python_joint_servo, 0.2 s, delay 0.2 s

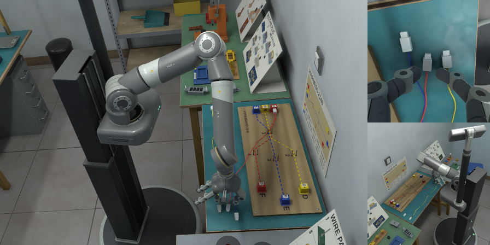R joints -22 64 -52 118 -85 -54 -68, 483 -173 841, 1 0 -100, -100 1 -1, 23, tips 0 -25 175, 30 122 159, 0 22 178, -30 123 158. Torso joints 854. Base. Camera 620 -1050 2130, -22 70 -68, 97 20 -11
arm.servo_j([-0.393, 1.124, -0.908, 2.059, -1.479, -0.935, -1.194])
arm.gripper.move(0.023)
arm.move_thumb(0.000, -0.025, 0.175)
arm.move_index(0.030, 0.122, 0.159)
arm.move_middle(0.000, 0.022, 0.178)
arm.move_ring(-0.030, 0.123, 0.158)
torso.move(0.854)
base.move(0.000, 0.000, 0.000)

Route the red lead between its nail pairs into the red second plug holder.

arm.servo_j([-0.379, 1.146, -0.891, 2.029, -1.473, -0.929, -1.177])
arm.gripper.move(0.024)
arm.move_index(0.030, 0.126, 0.156)
arm.move_ring(-0.030, 0.125, 0.157)
